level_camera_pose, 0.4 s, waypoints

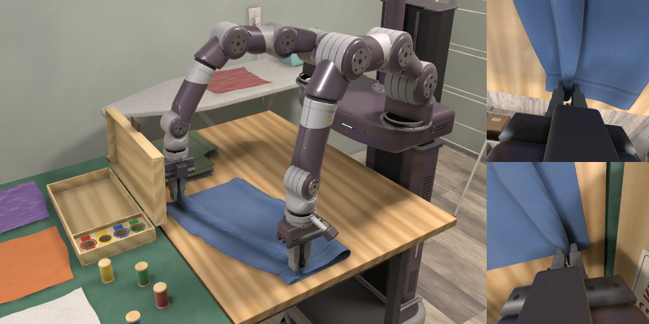R -228 779 1236, -7 100 -4, -86 -8 -50, 13. L 97 781 920, -3 100 -1, 86 3 50, 18. Base. Camera 1615, -2 48 88, 100 4 0
R443695559493600496414492450013 L524695480497600499586503550018 B500500500

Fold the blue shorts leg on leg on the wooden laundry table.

R442695559490599494414489450041 L523695479498600498587503550040
